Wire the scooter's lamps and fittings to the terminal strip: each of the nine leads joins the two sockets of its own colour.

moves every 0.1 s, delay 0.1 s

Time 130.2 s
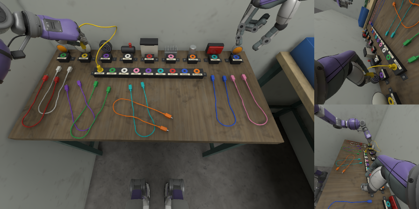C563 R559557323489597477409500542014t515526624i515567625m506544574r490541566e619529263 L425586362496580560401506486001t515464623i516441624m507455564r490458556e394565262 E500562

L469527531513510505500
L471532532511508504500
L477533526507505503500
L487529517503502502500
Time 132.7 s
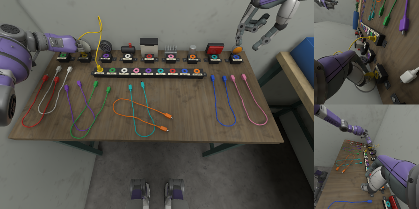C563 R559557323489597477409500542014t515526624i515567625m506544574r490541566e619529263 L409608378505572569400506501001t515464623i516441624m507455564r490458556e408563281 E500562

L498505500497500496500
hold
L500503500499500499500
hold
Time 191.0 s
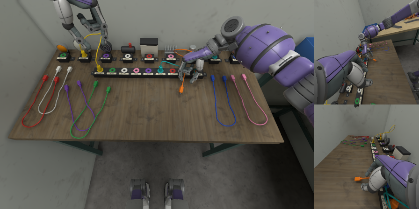C563 R532611337486588455405500530014t515527624i515568625m507543574r490541566e589560287 L461557323510597477409499458014t515474624i515433626m506456575r490460566e388526271 E500562

R498502497506499498500
R497500497507499498500
R497501496507499498500
R497501497507499498500
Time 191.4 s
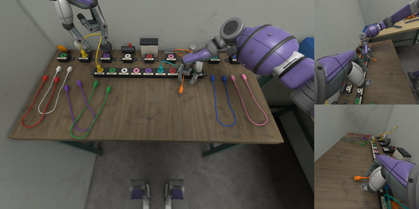C563 R531611336489592463404500529014t515527624i515568625m507543574r490541566e592560285 L461557323510597477409499458014t515474624i515433626m506456575r490460566e388526271 E500562

R498501497507499498500
R498501497507499498500
R497501496507499498500
R497501496507499498500
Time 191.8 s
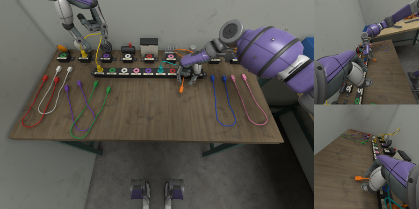C563 R530612335492596472404500527014t515527624i515568625m507543574r490541566e595560282 L461557323510597476409499458014t515474624i515433626m506456575r490460566e388526271 E500562

R497501497508499498500
R497502497507499498500
R496504495506499499500
R495507493505499499500t500501500i500497500
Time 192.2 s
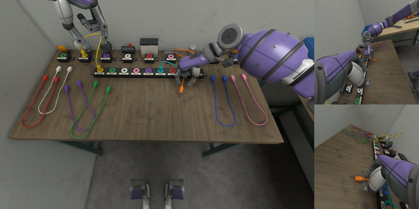C563 R529613334496598483403500526014t515527624i515568625m507543574r490541566e598559280 L461557323510597477409499458014t515474624i515433626m506456575r490460566e388526271 E500562

R495510494t500502500i500497499
R496511496t501509498i501491497m500500498r500500498
R498508498t500499500i500499500m499500500r500499500
Rt500505499i500495499m500500499r500500499
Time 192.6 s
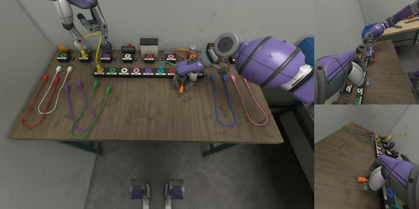C563 R527616332497599487403500525009t515530624i516563624m507543574r490541565e599561278 L461557323510597477409499458014t515474624i515433626m506456575r490460566e388526271 E500562

Rt501510497i502489497m500500497r500500497
Rt501513496i502487496
Rt501513496i502487496m500500497r500500497
Rt501513496i502487495m500500497r500500497
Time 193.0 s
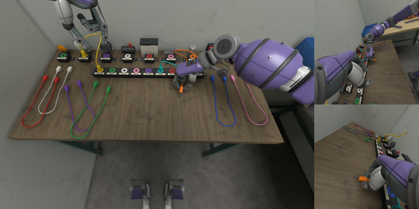C563 R527617332497599487403500525002t516534622i516559624m506543571r490540563e598562278 L461557323510597477409499458014t515474624i515433626m506456575r490460566e388526271 E500562

Rt501514496i502486495m500500497
Ri502486495m500500497r500501497
Rt501515495i502485495m500500497r500501497
Rm500500497
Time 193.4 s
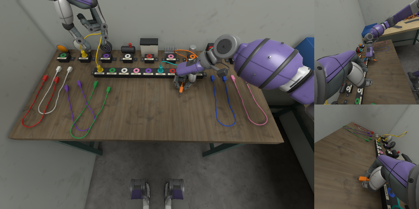C563 R527617332497599487403500525001t516535623i516558624m507543567r490541559e598562278 L461557323510597477409499458014t515474624i515433626m506456575r490460566e388526271 E500562

Rt502516495i503484494r500501498
Rm500501498
R501498500
R503486500502500500500
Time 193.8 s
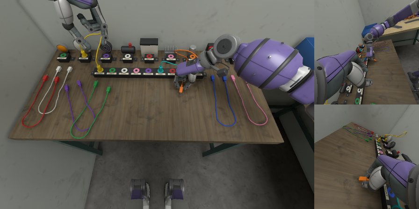C563 R527617332497599487403500525001t516535623i516558624m507544564r490542556e598562278 L461557323510597477409499458014t515474624i515433626m506456575r490460566e388526271 E500562

R506472501504499501500e512486497
R512461502509498502500e518481492
R518455504514497502500e523479486
R521456507517496502500
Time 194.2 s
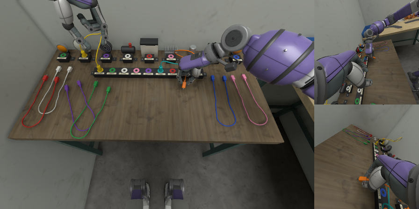C563 R530607333496600494403497524002t516535623i517558625m507544563r490542556e603557276 L461557323510597476409499458014t515474624i515433626m506456575r490460566e388526271 E500562

R521461509518495501500
R520467513518495500500
R518474516517494499500
R517479519518493499500
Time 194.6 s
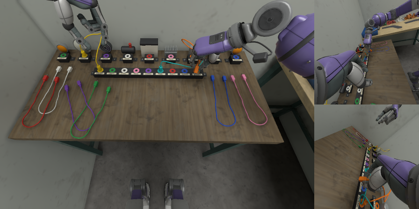C563 R538590338494598520402490516002t516535623i517558625m507544563r490542556e611550270 L461557323510597476409499458014t515474624i515433626m506456575r490460566e388526271 E500562

R514484522517493499500
R512490526517492498500
R509496529517491497500
R507503532516491497500
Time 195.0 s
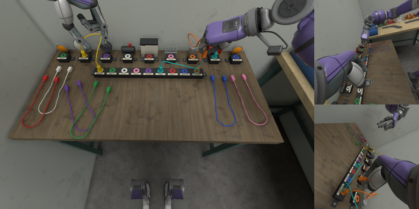C563 R545582348492590544401490502002t516535623i517558625m507544563r490542556e612549269 L461557323510597477409499458014t515474624i515433626m506456575r490460566e388526271 E500562

R505509536516491498500
R502520539516491498500e482514516
R500530540516490498500
R498538536514491498500
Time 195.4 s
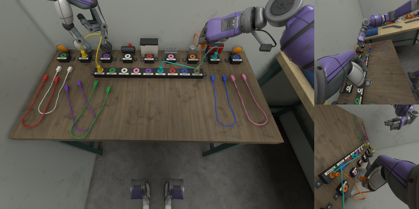C563 R547586364487578562401494487002t516535623i517558625m507544563r490542556e607554274 L461557323510597477409499458014t515474624i515433626m506456575r490460566e388526271 E500562

R496542528511493498500
R496539517507496498500
R497531508
R499517503
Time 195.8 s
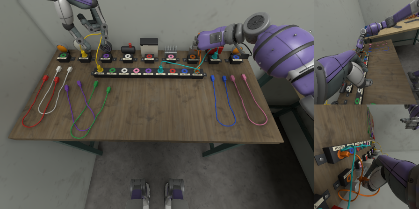C563 R545602376481567572403500475002t516535623i517558625m507544563r490542556e595563280 L461557323510597477409499458014t515474624i515433626m506456575r490460566e388526271 E500562

hold
R500500500500500500500
hold
hold
R502502501495500503500
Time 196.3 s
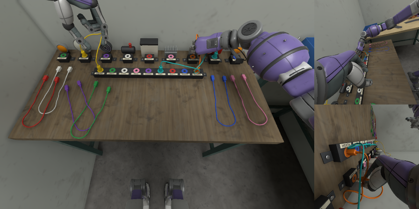C563 R545606377482567572403500475002t516535623i517558625m507544563r490542556e593565281 L461557323510597477409499458014t515474624i515433626m506456575r490460566e388526271 E500562

R503505502491500505500
R501505502493500504500
R500505501
R501505500498500501500
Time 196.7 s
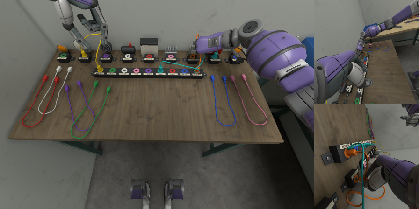C563 R545608378478572566403493476002t516535623i517558625m507544563r490542556e590564283 L461557323510597477409499458014t515474624i515433626m506456575r490460566e388526271 E500562

R502505500496500503500
hold
hold
hold
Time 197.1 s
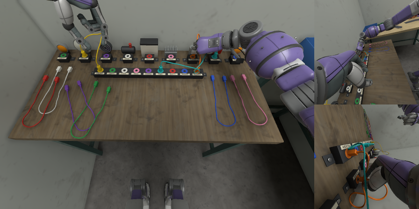C563 R546609378476573563404489476002t515535623i516559625m507544563r490542556e588564284 L461557323510597477409499458014t515474624i515433626m506456575r490460566e388526271 E500562

hold
hold
R500502500t503525489i504474488r500501500
R499503501499500500500t503530487i505470485
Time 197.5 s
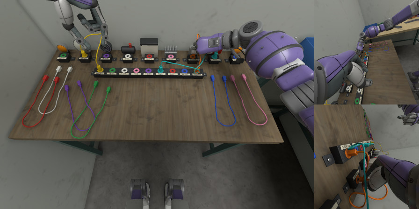C563 R546609378476573563404489476001t515535623i517559625m507544563r490542556e588564284 L461557323510597477409499458014t515474624i515433626m506456575r490460566e388526271 E500562

R499504501498500501500t504530486i505470484
R501506501497500502500i505469484
R502507500497500502500t505530486m500501499
R502507500497500502500
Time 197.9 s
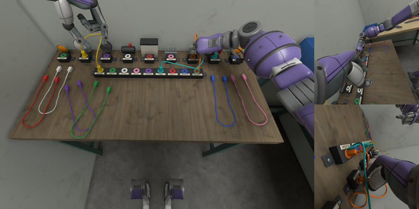C562 R545610378474575561404486476000t513537623i516559625m507545563r490543556e587564286 L461557323510597477409499458014t515474624i515433626m506456575r490460566e388526271 E500562

R502509501496500502500t506530486i506467483
R502510501496500502500
R503511501496500502500
R504513501496500502500
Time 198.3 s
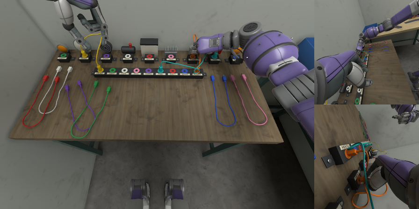C562 R546611378471576558405481477000t511538622i516560625m507545562r490543556e584564288 L461557323510597477409499458014t515474624i515433626m506456575r490460566e388526271 E500562

R505514501496500502500
R505514501496500501500
R504512501
hold
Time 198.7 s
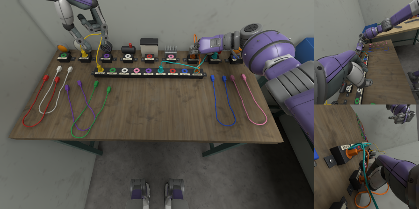C562 R546612379467577555406476477000t510540622i515561626m507545562r490543556e580562291 L461557323510597477409500458014t515474624i515433626m506456575r490460566e388526272 E500562

Ri507464482
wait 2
Le500505500
Le502513503
Le503519504
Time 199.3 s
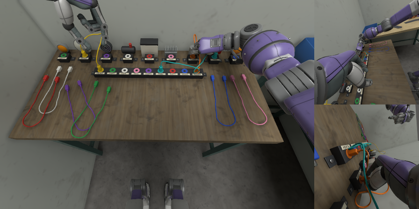C562 R546612379467577555406476477000t510541621i515562626m507545562r490543556e579562292 L461557323510597477409500458014t515474624i515433626m506456575r490460566e388527272 E500562

Le504522504
Le505523504
L501501502e507523505
Le508524505
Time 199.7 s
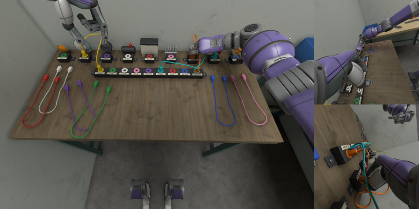C562 R546612379467577555406476477000t510541621i515562626m507545562r490543556e580562292 L461557323510597477409500458014t515474624i515433626m506456575r490460566e390535273 E500562

Le510525506
Le512526507
L501501502500500500500e515526508
Le517527508
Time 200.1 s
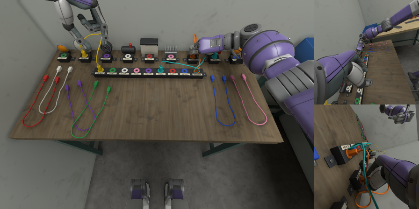C562 R546612379467577555406476477000t510541621i515562626m507545562r490543556e580562292 L461557323510597477409500458014t515474624i515433626m506456575r490460566e394546276 E500562

Le520525509
Le516519507
hold
hold
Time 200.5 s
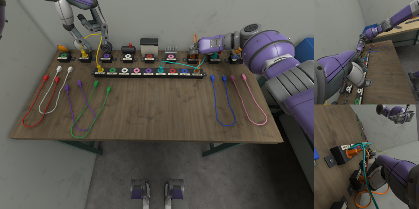C562 R546612379467577555406476477000t510541621i515562626m507545562r490543556e580562292 L461557323511597477409500458014t515474624i515433626m506456575r490460566e401556279 E500562

hold
R502505501 L494501509499497500500
R501500501i507463481 L488502515500494499500
R500500501t507518492i505471487m500499503r500499502 L485503516500489499500
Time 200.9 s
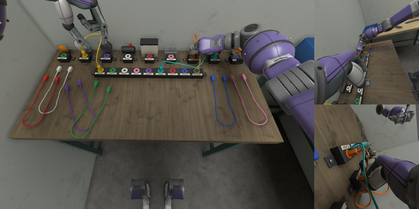C562 R546612378467577555406476477000t510541622i516562626m507545562r490543556e580562291 L460557324511597477410500457014t515474624i515433626m506456575r490460566e401556279 E500562

R501499500t505504499i502487495r500499505 L485503513500484499500
R502489498t504488502i499504499m500499510r500497507 L484503512501481498500
R503475497t503487502i498507499m500499506r500498507e520494492 L485503511501481498500
R505459493500501500500t502487502i498508500r500499505e529489488 L485503509501481498500
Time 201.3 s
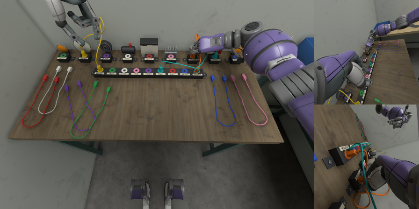C563 R546610378468578554405477478002t514536623i516561625m507544567r490541561e583562289 L454558330518596480421502439014t515474624i515433626m506456575r490460566e398556274 E500562

R505453488499501499500t500494501i499504500m499500502e532486485 L485504508500481499500
R505450484498502496500t500499500 L485504508500481499500
R506451480497504494500i500499500m500500502 L485505508501481498500
R507455474496506492500m500500502 L485504507501481498500
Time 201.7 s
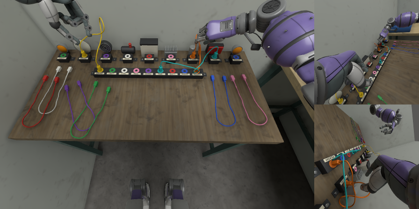C563 R549591373472580554404480480016t515525625i515568625m506544572r490540566e596556283 L448560334524596487442503419014t515474624i515433626m506456575r490460566e393557268 E500562

R508457468495507491500t500501500 L484505506501481498500
R508463462494506490500 L484505505501481498500
R509471457493505491500e526475476 L485506505500481499500
R510479453493503492500 L485506505500481499500
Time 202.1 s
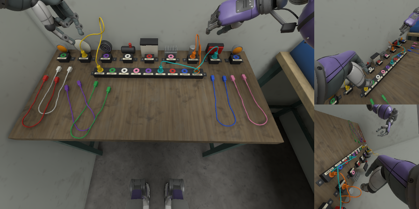C563 R553573360489586550401492490015t515526624i515568625m506543574r490540566e609546275 L441561337530595496467506406014t515474624i515433626m506456575r490460566e389557261 E500562

R511485450494501494500 L485506505501480498500
R511490449495498497500 L484506504501481498500
R511492451495495499500 L485506503501481498500
R510491460496495500500 L485507503501481498500
